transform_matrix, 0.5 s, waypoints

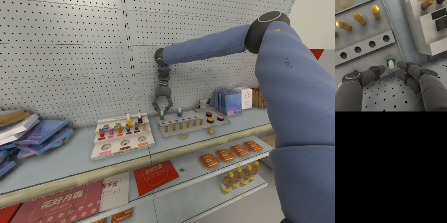R 836 -218 82, 0 8 -100, 41 91 7, 28, tips 0 -26 176, 15 24 178, -15 25 178. Base. Head -18 28. Camera 144 -33 451, 84 -27 -47, -31 -95 0
matrix: -0.911 0.411 -0.001 0.836 0.410 0.909 0.077 -0.218 0.033 0.070 -0.997 0.082; gripper: 0.028; thumb: 0.000 -0.026 0.176; index: 0.015 0.024 0.178; middle: -0.015 0.025 0.178
base: 0.000 0.000 0.000
head: -0.316 0.487

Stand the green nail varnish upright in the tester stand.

matrix: -0.912 0.411 0.001 0.836 0.409 0.909 0.077 -0.218 0.031 0.071 -0.997 0.071; gripper: 0.013; thumb: 0.000 -0.018 0.176; index: 0.015 0.015 0.178; middle: -0.015 0.017 0.178
